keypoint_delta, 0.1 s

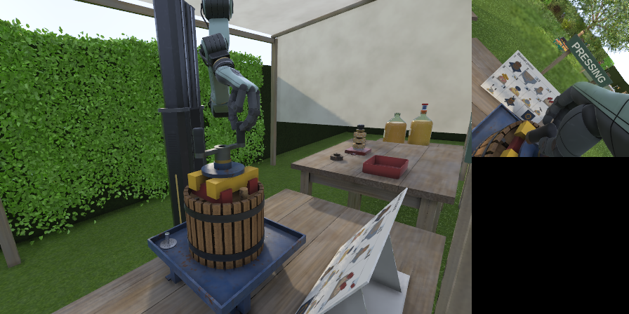R 11 80 656, -13 98 -16, 72 -2 -70, 22, tips 19 35 148, 30 76 149, 8 76 149, -13 52 68. Base. Camera 519, -1 26 97, 100 3 0

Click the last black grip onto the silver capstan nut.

R500500500491501509509500491t500492500i500510500m500508500r500498505 B500500500
